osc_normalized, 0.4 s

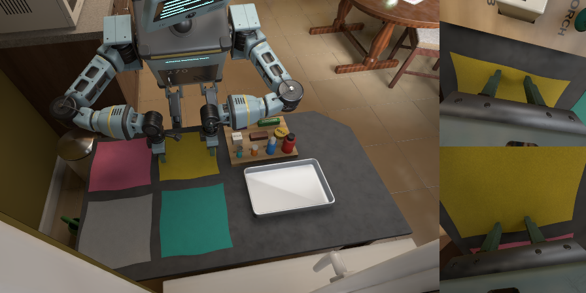R 413 -159 14, 0 -1 -100, 100 0 0, 49. L 414 53 14, 0 -1 -100, 100 0 0, 48. Base. Camera 1055 3 925, -58 8 -81, 15 99 -1

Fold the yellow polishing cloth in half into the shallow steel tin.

[0.000, 0.000, 0.000, 0.000, 0.000, 0.000, 0.19, 0.001, -0.003, 0.000, 0.000, 0.000, 0.000, 0.20, 0.000, 0.000, 0.000]
